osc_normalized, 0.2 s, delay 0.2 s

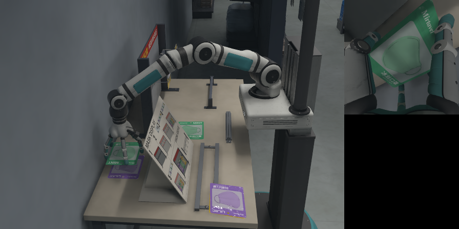R 709 256 83, 0 0 -100, 100 -5 0, 145, tips 0 -80 147, 105 -34 136, 47 65 147, -48 65 147, -104 -34 136. Base. Camera 396 1708 1057, 5 -88 -48, -100 -4 -5

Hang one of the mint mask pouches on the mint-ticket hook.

[-0.002, -0.002, 0.197, 0.014, -0.032, 0.000, -0.80, 0.000, 0.000, 0.000, 0.000, 0.000, 0.000, 0.000, 0.000, 0.000, 0.000, 0.000, 0.000, 0.000, 0.000, 0.000, 0.000, 0.000, 0.000]
